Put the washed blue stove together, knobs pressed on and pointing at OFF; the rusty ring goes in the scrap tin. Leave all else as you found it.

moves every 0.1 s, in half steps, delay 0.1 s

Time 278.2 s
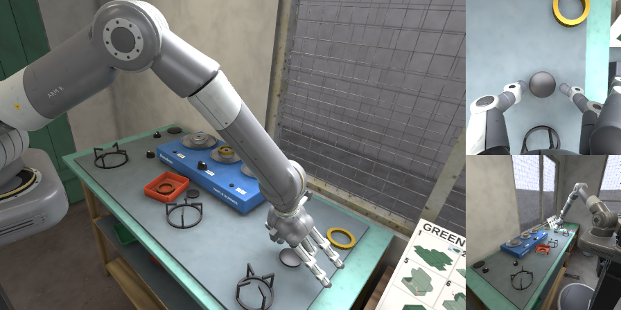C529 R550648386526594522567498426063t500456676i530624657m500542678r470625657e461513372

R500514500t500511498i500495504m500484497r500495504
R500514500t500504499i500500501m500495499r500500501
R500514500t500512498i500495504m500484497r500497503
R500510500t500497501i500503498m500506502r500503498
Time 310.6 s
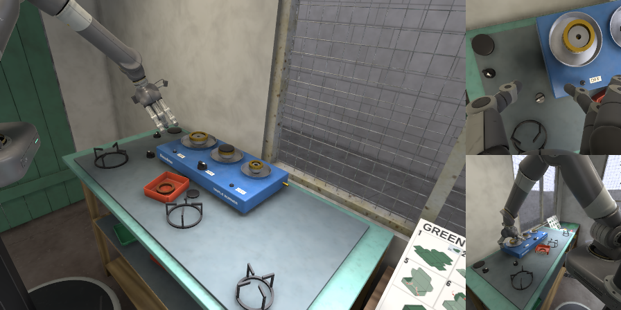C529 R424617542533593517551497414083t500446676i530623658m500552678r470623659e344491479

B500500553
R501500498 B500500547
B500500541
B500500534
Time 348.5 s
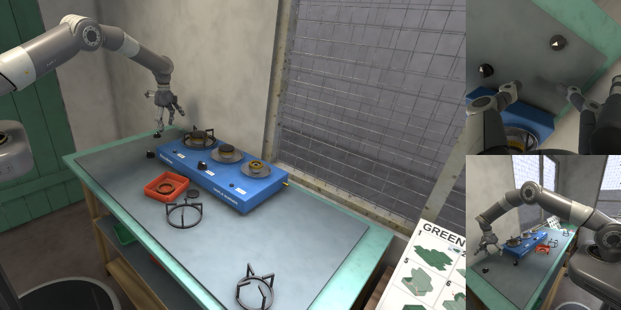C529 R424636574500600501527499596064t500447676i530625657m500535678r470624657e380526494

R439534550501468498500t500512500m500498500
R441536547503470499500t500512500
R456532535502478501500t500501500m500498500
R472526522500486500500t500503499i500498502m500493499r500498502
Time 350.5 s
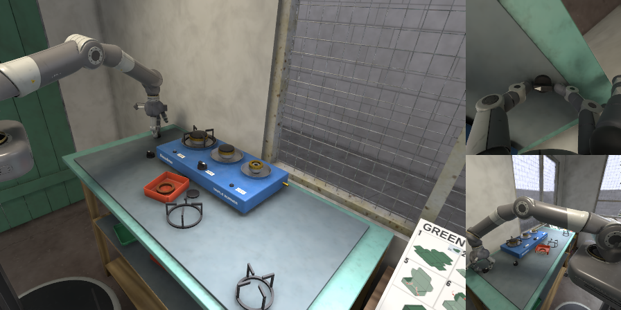C529 R408654587500600501498499600043t500465676i530624657m500532678r470625657e375542504

hold
R501500498
Rt500504500m500496500
Rt500505500
Rm500496500
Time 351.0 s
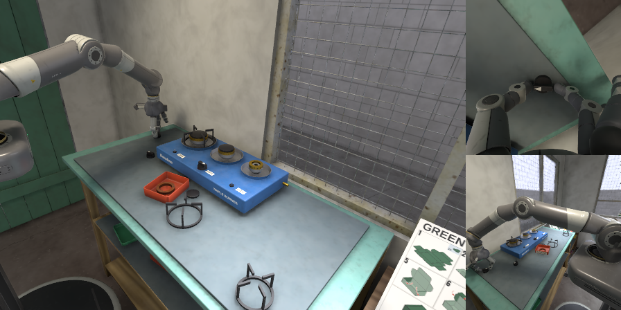C529 R408654587500600501498499600040t500467676i530624657m500530678r470625657e375542504

Rt500505500m500496500
Rt500503499i500500501m500495499
Rt500512496i500496504m500481494r500497503
Rt500520492i500493506m500469487r500493506
Rt500523492i500493506m500465485r500491508
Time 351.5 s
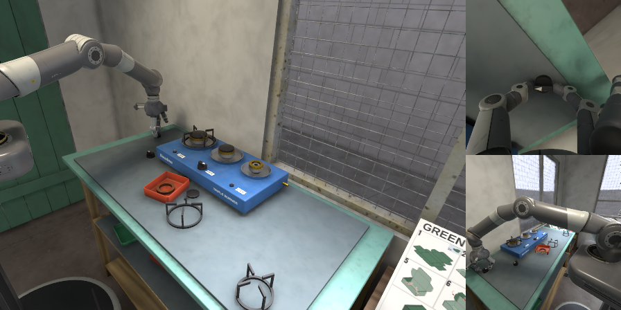C529 R408654587500600501498499600034t500471676i530624657m500527678r470624657e375542504

R500496500t500523492i500492506m500465485r500492506
R500484500i500492506r500492506
R503466495500498500500i500492506r500493505
R517448473500492500500i500492505r500497502
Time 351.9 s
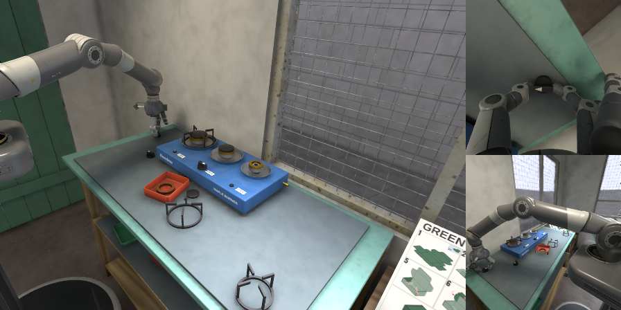C529 R408652587500600501498499600032t500472675i530615665m500527677r470611668e375541503

R529440447500484500500i500492505
R542446425500478500500i500492505
R550460413500474500500i500492505
R554470408499472502500
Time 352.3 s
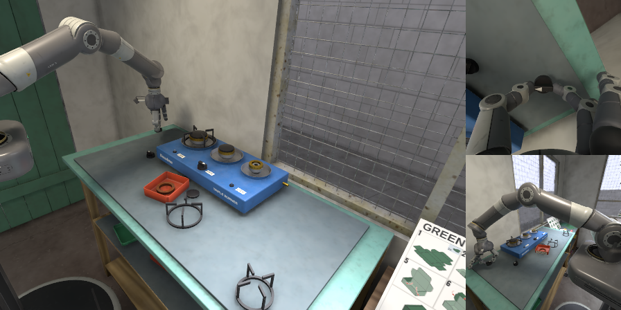C529 R414641577500600502487498599032t500472675i530605671m500527677r470605672e378526495

R553474405499472502500
R553476405497472501500
R552476407497472501500
R552476407499472502500
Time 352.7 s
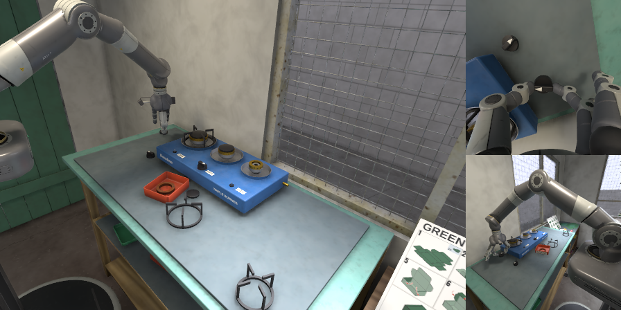C529 R426634556500600502465498594032t500472675i530599675m500527677r470605672e385513481

R554476408500472500500
R555476407498472499500
R552476407497470501500
R551480409499472502500
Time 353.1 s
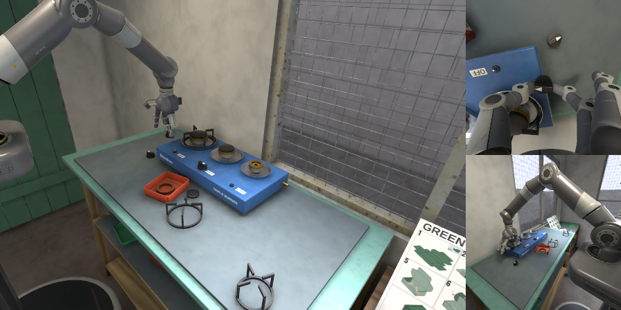C529 R437629535500600502445498584032t500472675i530599675m500527677r470605672e391505467

R550486413500474500500
R538496434500480500500
R522506462499488502500
R509506484
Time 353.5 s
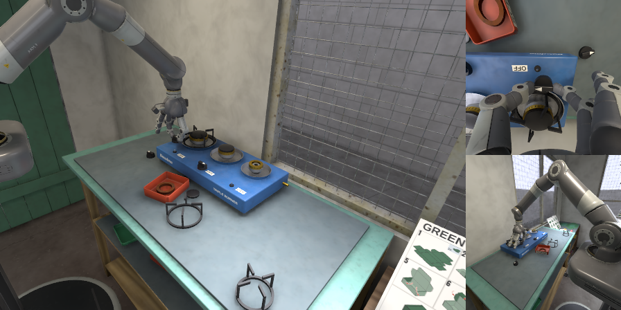C529 R448626517499600502430498571032t500472675i530599675m500527677r470605672e395501455

R502502497498500499500
hold
hold
hold
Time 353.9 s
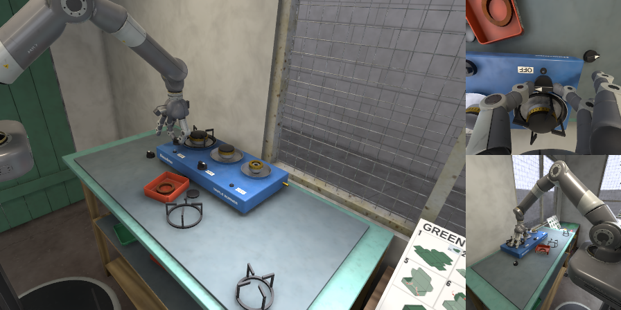C529 R449627515499600501428499570032t500472675i530599675m500527677r470605672e395501454

R493510493
R486520485
R486524485
R491524489
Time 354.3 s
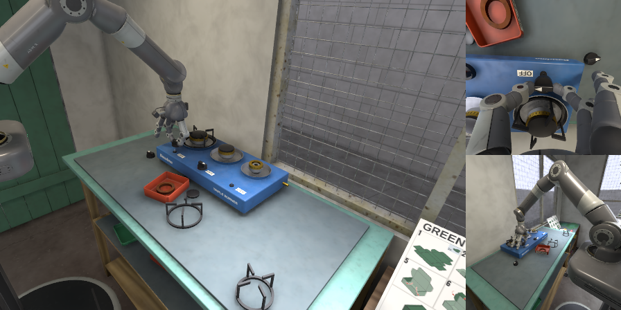C529 R447629513499600501428499570032t500472675i530599675m500527677r470605672e395501454

R495522494500502500500
R498518499
R500518500
R500518500
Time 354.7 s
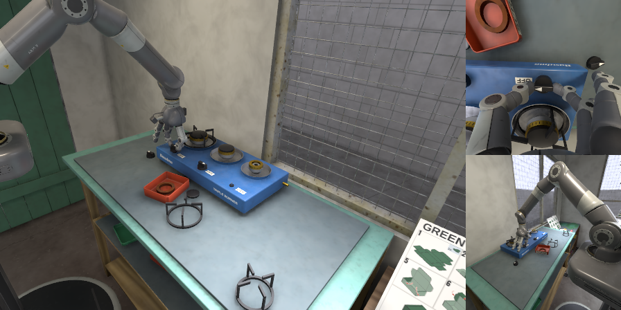C529 R446634512499600501429499571032t500472675i530599675m500527677r470605672e396502454

R500518500
R500524500
R500528500
R500532500
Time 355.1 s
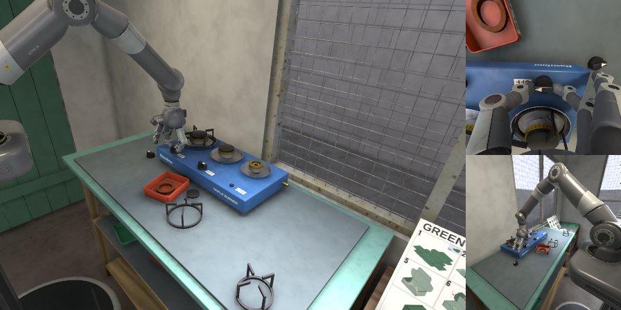C529 R446636512500600501429499571031t500472675i530599675m500526677r470605672e397503455

R500532500
hold
hold
R500520500
R500508500
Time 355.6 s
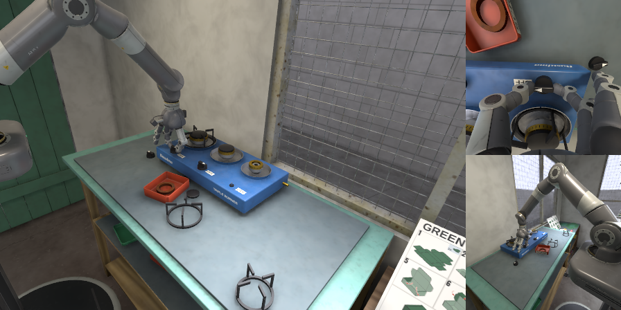C529 R446636512500600501429499571031t500472675i530599675m500527676r470605672e397503455

R500500500
R500494500
R500494500
hold
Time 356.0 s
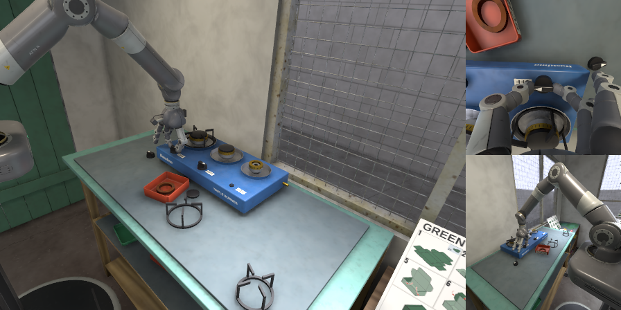C529 R446635512499600501429499570032t500472675i530599675m500527677r470605672e397503454

hold
R500498500t500512496m500482494r500501499
R500502500t500500499m500499500r500501500
Rt500498500m500501500
Rt500497500m500502500r500502499
Rt500497500m500503500
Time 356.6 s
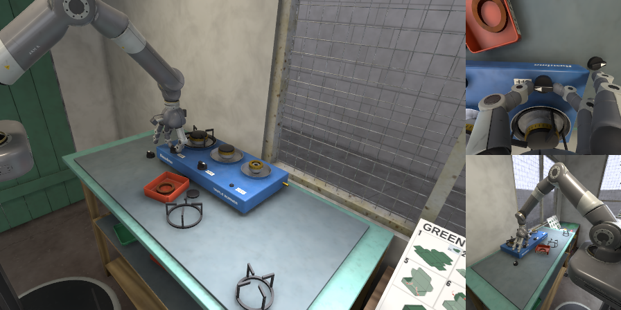C529 R446635512499600501429499570035t500470675i530599675m500528677r470604673e397503454

R500500500t500492500i500507496m500508500r500506496
R500488500t500484500i500514491m500517500r500511492
R499470497t500477500i500519487m500523500r500513490
R504454483500504500500t500473500i500517488m500527500r500513490
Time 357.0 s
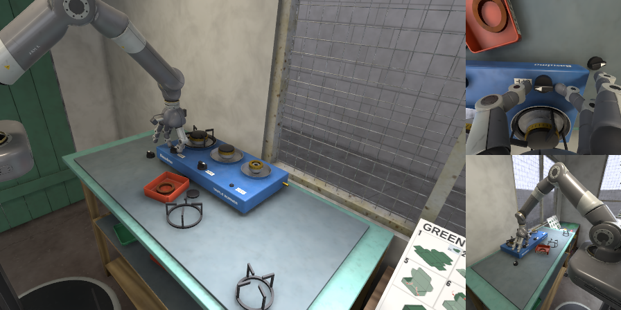C529 R446634512499600501429499570051t500463675i530605672m500536678r470610669e396502454

R509450465500508500500t500471500i500512491m500528500r500509492
R517470436500516500500i500507494m500522500r500506495
R524496412500524500500t500483500r500503497
R528510403499526502500t500490500m500506500
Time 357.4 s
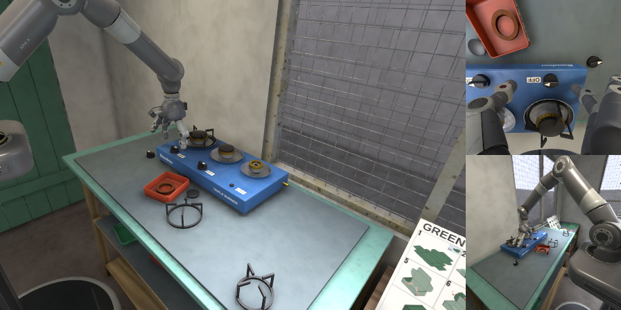C529 R448625504500600501434499575113t500432676i530623659m500569678r470623659e393496448

R527514402499524502500i500503497
R525516403500524500500i500504496r500501499
R525516403500526500500t500499500
R527516402500526500500i500505496
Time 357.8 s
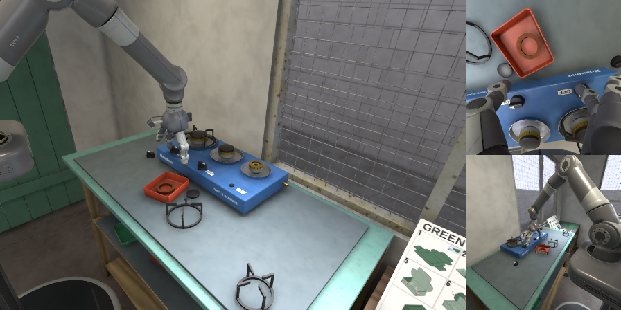C529 R454628482499600501450499587128t500424676i530621660m500575678r470624657e394494439

R528516403500526500500i500503497
R525516403500526500500i500503497
R525516403500524500500i500501499
R525516403498524499500
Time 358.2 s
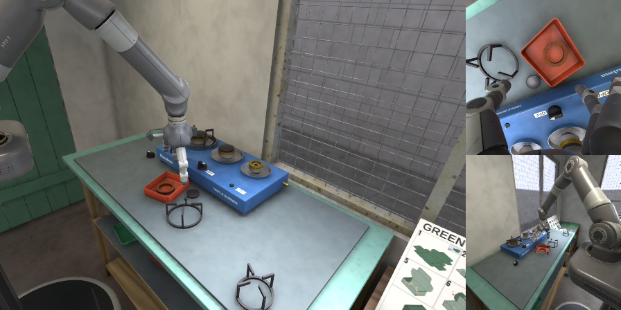C529 R460632461500600502469498595128t500423676i530624657m500575678r470624657e396494430

R525516403498526499500
R525518408499524502500
R522520415499522502500
R517524441500516500500
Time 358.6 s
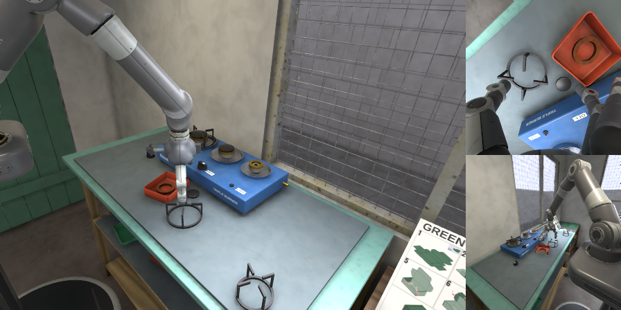C529 R465636439499600501487499599128t500423676i530625657m500575678r470624657e399496422

R510522468498508499500
R504512488
hold
hold
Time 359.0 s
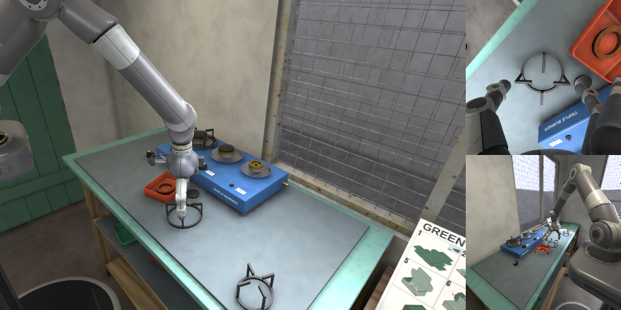C529 R468640430499600501495499600128t500423676i530625657m500575678r470624657e402499419

hold
R500500500
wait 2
R500512500
R500524500503502499500
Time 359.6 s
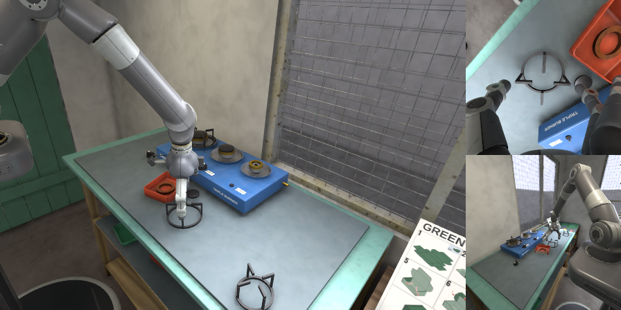C529 R468640430500600501495499600128t500423676i530625657m500575678r470624657e401498419

R500528500
R500524500500500500500
R499518502
R499510502
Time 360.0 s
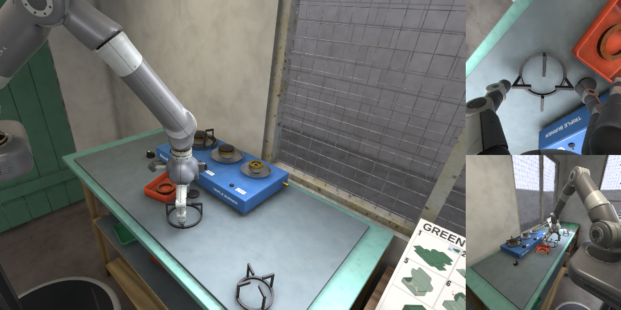C529 R468645430500600502496498600128t500423676i530625657m500575678r470624657e404502418

R500504500
hold
R500500500
hold
Rt500504500m500496500
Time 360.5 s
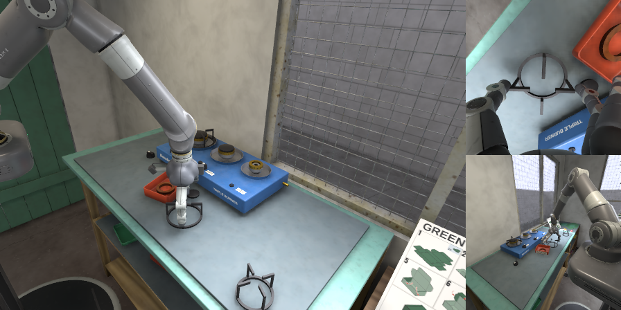C529 R468647430500600501496499600128t500423676i530625657m500575678r470624657e405502418

Rt500505500m500495500
Rm500495500
Rt500503500m500495500
Rt500497500m500495500
Rt500500501m500496501
Rt500506501i500495504m500489501r500495504
Rt500512501i500493506m500481501r500493506
Rt500513501i500493506m500479501r500492506
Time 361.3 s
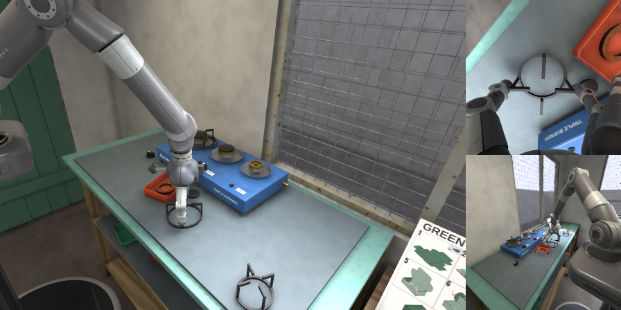C529 R468647431500600501496499600118t500427676i530623659m500567678r470622659e405502419

R500488500t500514501i500492506m500477500r500492506
R500472500i500492506r500492506
R502452504t500514501i500492506r500492505
R503436509i500492505r500492505
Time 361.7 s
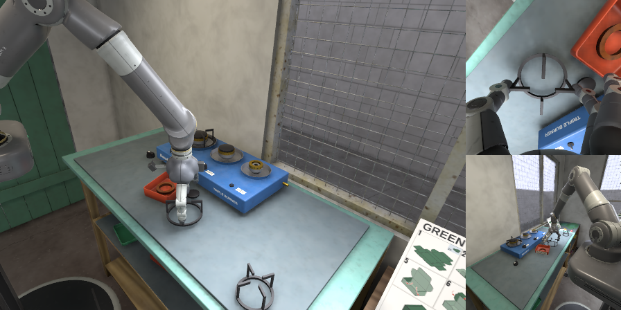C529 R468643430500600501496499600116t500428676i530613666m500567678r470613666e404501418

R512424528i500492505r500492505
R521420546i500492505r500492505
R531430568i500492505r500492504
R538444582i500493504r500491504
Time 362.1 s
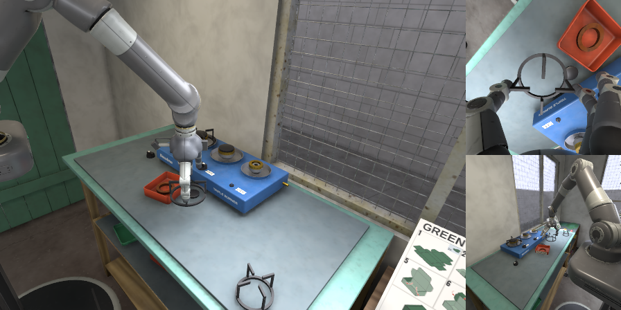C529 R471627438500600502496498600116t500428676i530604672m500567678r470603672e397494421

R542460590
R543470593
R543474593
R543474593
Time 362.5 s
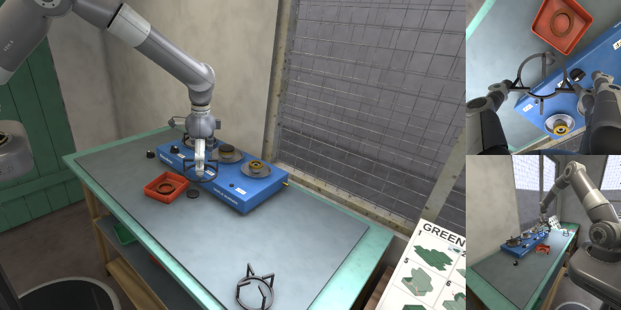C529 R481618458499600501496499600116t500428676i530599675m500567678r470596675e400497430

R543476596
R542476594
R543476593
R543476593
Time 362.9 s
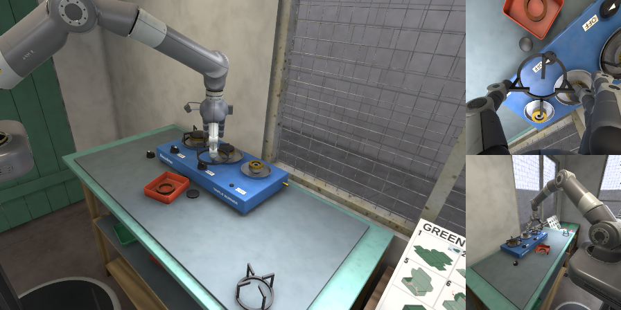C529 R490613479499600501496499600116t500427676i530598675m500566678r470596675e405506440

R540482586
R539486581
R534498570
R528512558
